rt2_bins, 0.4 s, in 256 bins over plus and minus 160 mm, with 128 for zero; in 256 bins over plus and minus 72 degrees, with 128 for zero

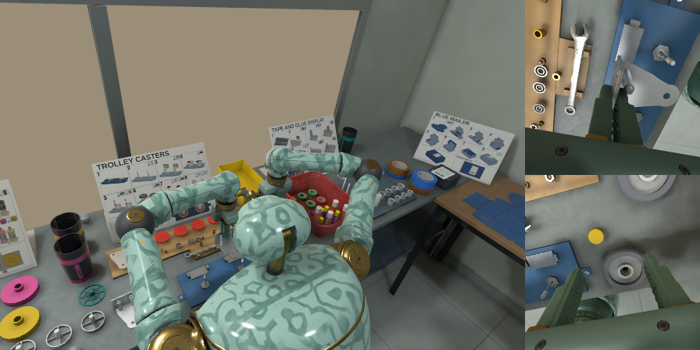R 470 -254 175, 1 0 -100, -2 -100 0, 63. L 470 -60 139, -1 1 -100, -100 1 1, 4. Base. Camera -184 315 926, 64 -50 -58, -55 -83 10

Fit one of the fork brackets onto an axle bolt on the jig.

0 128 128 128 128 128 128 108 125 104 115 128 128 128 255 128 128 128
